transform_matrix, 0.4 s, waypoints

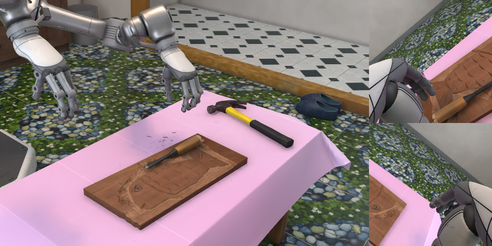R 674 -6 270, 0 0 -100, 100 0 0, 104, tips 9 -10 133, 25 112 135, 7 113 135, -11 113 131. L 721 359 157, -1 -1 -100, -100 9 1, 51, tips 13 -18 134, 25 -85 136, 6 -85 135, -11 -86 131. Camera 1447 -535 704, -54 70 -47, 78 63 3
right matrix: -0.001 1.000 -0.001 0.674 1.000 0.001 -0.003 -0.006 -0.003 -0.001 -1.000 0.270; gripper: 0.104; thumb: 0.009 -0.010 0.133; index: 0.025 0.112 0.135; middle: 0.007 0.113 0.135; ring: -0.011 0.113 0.131
left matrix: -0.090 -0.996 -0.012 0.721 -0.996 0.090 -0.009 0.359 0.010 0.011 -1.000 0.157; gripper: 0.051; thumb: 0.013 -0.018 0.134; index: 0.025 -0.085 0.136; middle: 0.006 -0.085 0.135; ring: -0.011 -0.086 0.131

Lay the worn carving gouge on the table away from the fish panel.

right matrix: -0.001 1.000 -0.001 0.674 1.000 0.001 -0.001 -0.006 -0.001 -0.001 -1.000 0.270
left matrix: -0.099 -0.995 -0.002 0.764 -0.995 0.099 -0.005 0.343 0.005 0.001 -1.000 0.093; gripper: 0.053; thumb: 0.013 -0.016 0.134; index: 0.025 -0.086 0.136
